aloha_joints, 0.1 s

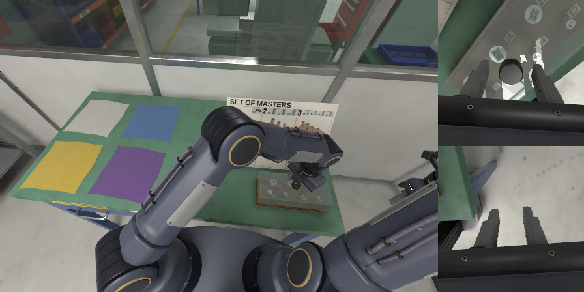R joints 16 19 -46 97 5 52 -60, 291 -556 1001, 0 0 -100, -1 -100 0, 31. L joints -53 70 6 68 -19 61 14, 349 -256 946, -1 0 -100, -82 -58 1, 56. Torso joints 576. Base. Head 5 54. Camera 45 3 1580, 58 5 -81, 9 -100 0
[-0.931, 1.225, 0.112, 1.181, -0.332, 1.060, 0.238, 0.51, 0.275, 0.339, -0.809, 1.687, 0.079, 0.913, -1.050, 0.28, 0.576, 0.000, 0.000, 0.000, 0.086, 0.944]

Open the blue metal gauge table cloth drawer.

[-0.931, 1.216, 0.113, 1.180, -0.331, 1.071, 0.236, 0.51, 0.275, 0.338, -0.809, 1.688, 0.079, 0.913, -1.050, 0.28, 0.577, 0.000, 0.000, 0.000, 0.083, 0.943]
